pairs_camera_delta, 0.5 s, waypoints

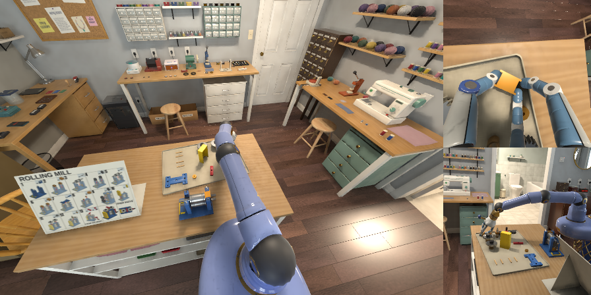R 72 -45 1105, 19 31 93, 91 30 -29, 29, tips 0 -40 151, 12 8 146, -11 8 147. Base. Camera 784, 0 -70 -72

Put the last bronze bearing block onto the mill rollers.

position x=+0 y=-15 z=-15 rotation rx=+0.0 ry=+0.1 rz=+0.0 grip=-15 thumb thumb_x=+0 thumb_y=+6 thumb_z=-1 index index_x=+0 index_y=-3 index_z=-1 middle middle_x=+1 middle_y=-4 middle_z=-1 | base forward=+0 left=+0 turn_left=+0.0
